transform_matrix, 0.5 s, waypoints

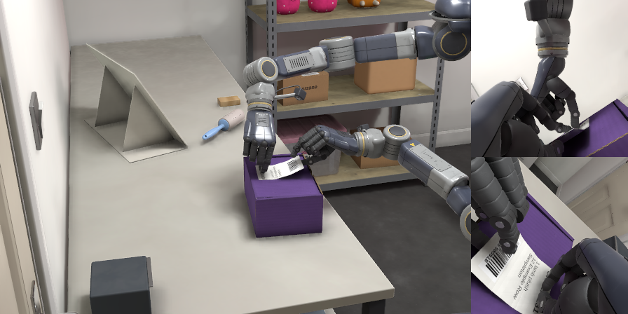R 614 -16 112, 14 0 -99, 0 100 0, 0, tips 16 39 121, 17 55 122, 6 43 70, -10 40 62, -21 39 56. L 520 -18 132, 82 4 -58, -58 0 -82, 6, tips 15 -32 124, 15 -62 126, 7 -44 74, -10 -40 66, -22 -39 60. Base. Camera 798 1401 792, -8 -91 -41, -99 10 -3
right matrix: -0.990 0.003 0.144 0.614 0.004 1.000 0.003 -0.016 -0.144 0.004 -0.990 0.112; gripper: 0.000; thumb: 0.016 0.039 0.121; index: 0.017 0.055 0.122; middle: 0.006 0.043 0.070; ring: -0.010 0.040 0.062; little: -0.021 0.039 0.056
left matrix: 0.030 -0.576 0.817 0.520 -0.999 0.000 0.036 -0.018 -0.021 -0.817 -0.576 0.132; gripper: 0.006; thumb: 0.015 -0.032 0.124; index: 0.015 -0.062 0.126; middle: 0.007 -0.044 0.074; ring: -0.010 -0.040 0.066; little: -0.022 -0.039 0.060
base: 0.000 0.000 0.000

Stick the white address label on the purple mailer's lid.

right matrix: -0.990 0.001 0.142 0.614 0.001 1.000 0.002 -0.016 -0.142 0.002 -0.990 0.109; gripper: 0.031; thumb: 0.015 0.013 0.126; index: 0.013 0.078 0.127; middle: 0.007 0.043 0.074; ring: -0.010 0.040 0.066; little: -0.021 0.040 0.059
left matrix: 0.028 -0.576 0.817 0.488 -0.999 0.000 0.035 -0.017 -0.020 -0.817 -0.576 0.116; gripper: 0.007; thumb: 0.015 -0.032 0.125; index: 0.015 -0.061 0.125; middle: 0.006 -0.044 0.073; little: -0.021 -0.039 0.059
